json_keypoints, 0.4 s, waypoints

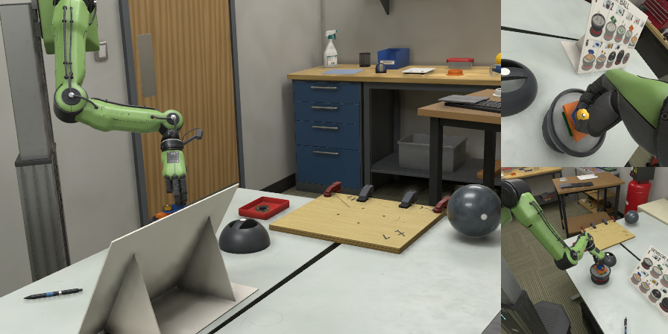R 309 -464 883, 0 5 -100, -13 -99 -5, 17, tips 15 29 124, 24 60 125, 6 62 125, -10 41 57. Base. Camera 133 -2298 1446, 20 95 -25, 97 -22 -5
{"arm": {"points": [308.7, -470.9, 1002.7, 311.4, -446.0, 883.9, 306.7, -482.8, 881.9], "thumb": [14.7, 29.2, 124.3], "index": [24.2, 60.2, 125.0], "middle": [5.9, 62.4, 124.5], "ring": [-9.7, 41.4, 56.8]}, "base": [0.0, 0.0, 0.000]}

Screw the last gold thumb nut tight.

{"arm": {"points": [306.1, -457.7, 1002.7, 316.4, -458.0, 882.7, 299.2, -471.6, 883.2], "thumb": [16.6, 43.3, 120.1], "index": [22.2, 55.5, 123.2], "middle": [5.9, 57.9, 122.9], "ring": [-10.4, 43.0, 55.4]}, "base": [0.0, -0.2, 0.000]}
